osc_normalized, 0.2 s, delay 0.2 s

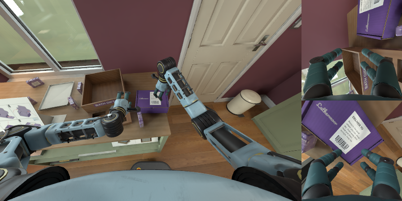R 531 -70 968, 1 0 -100, 74 -67 1, 44, tips 18 -30 131, 19 30 131, -19 30 131, -19 -29 131. L 461 140 1021, 88 0 -47, -47 0 -88, 45, tips 19 31 131, 19 -30 131, -19 -30 131, -19 31 131. Base. Head 0 54. Camera 126 2 1476, 58 0 -82, 0 -100 0

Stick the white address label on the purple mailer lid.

[-0.059, -0.240, 0.082, 0.000, 0.000, 0.000, 0.22, 0.000, 0.000, 0.000, 0.000, 0.000, 0.000, 0.000, 0.000, 0.000, 0.000, 0.000, 0.000, 0.001, -0.002, 0.000, 0.000, 0.000, 0.000, 0.20, 0.000, 0.000, 0.000, 0.000, 0.000, 0.000, 0.000, 0.000, 0.000, 0.000, 0.000, 0.000, 0.000, 0.000, 0.000, 0.000, 0.000]
